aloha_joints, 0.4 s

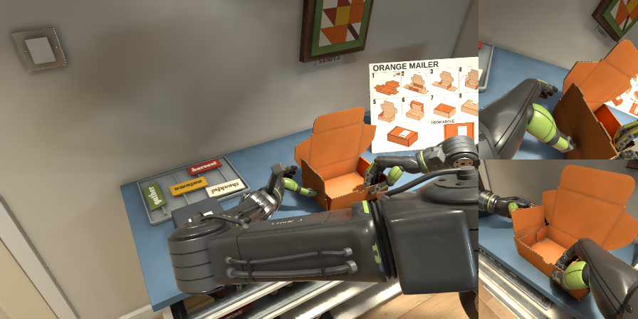R joints 10 42 -40 128 26 -50 51, 384 -66 49, 6 49 -87, 95 23 19, 0, tips 15 43 123, 17 56 125, 5 52 125, -12 47 119, -32 57 111. L joints 58 51 -96 92 37 14 104, 492 81 57, -7 -93 -36, -100 8 0, 96, tips 17 9 123, 21 -106 124, 4 -106 125, -13 -107 122, -28 -104 102. Torso joints 382. Base. Camera -55 514 620, 75 -33 -58, -42 -90 -4
[1.014, 0.883, -1.678, 1.604, 0.641, 0.238, 1.807, 1.00, 0.017, 0.009, 0.123, 0.021, -0.106, 0.124, 0.004, -0.106, 0.125, -0.013, -0.107, 0.122, -0.028, -0.104, 0.102, 0.171, 0.741, -0.690, 2.235, 0.446, -0.866, 0.885, 0.00, 0.015, 0.043, 0.123, 0.017, 0.056, 0.125, 0.005, 0.052, 0.125, -0.012, 0.047, 0.119, -0.032, 0.057, 0.111, 0.382, 0.000, 0.000, 0.000]

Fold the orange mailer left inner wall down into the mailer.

[1.079, 0.894, -1.784, 1.622, 0.702, 0.300, 2.013, 1.00, 0.016, 0.008, 0.123, 0.021, -0.106, 0.124, 0.004, -0.106, 0.125, -0.013, -0.107, 0.122, -0.028, -0.105, 0.102, 0.167, 0.744, -0.691, 2.217, 0.465, -0.850, 0.883, 0.00, 0.013, 0.067, 0.111, 0.019, 0.034, 0.116, 0.005, 0.047, 0.123, -0.011, 0.045, 0.118, -0.042, 0.052, 0.109, 0.382, 0.000, 0.000, 0.000]
